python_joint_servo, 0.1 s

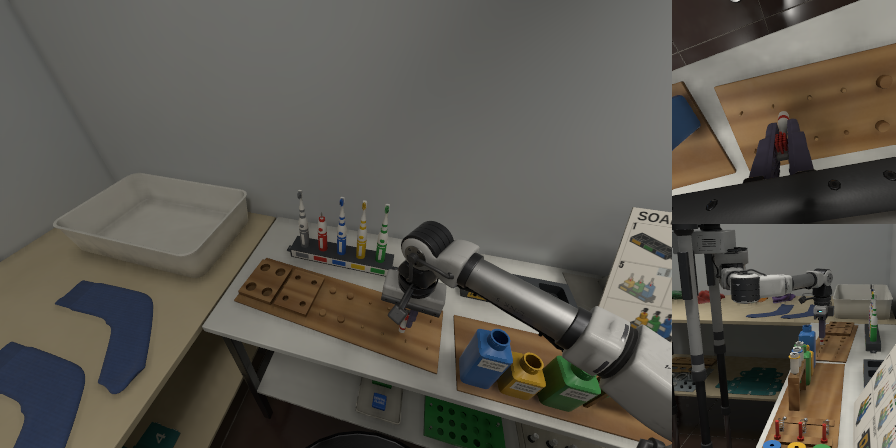R joints 76 91 -91 130 -90 88 -116, 600 -67 880, 0 0 -100, 17 99 0, 10. Torso joints 626. Base. Camera 252 16 1426, 75 15 -65, 19 -98 0
arm.servo_j([1.323, 1.592, -1.590, 2.276, -1.567, 1.539, -2.022])
arm.gripper.move(0.010)
torso.move(0.626)
base.move(0.000, 0.000, 0.000)

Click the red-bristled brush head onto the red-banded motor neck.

arm.servo_j([1.182, 1.631, -1.524, 2.194, -1.492, 1.573, -1.970])
arm.gripper.move(0.000)
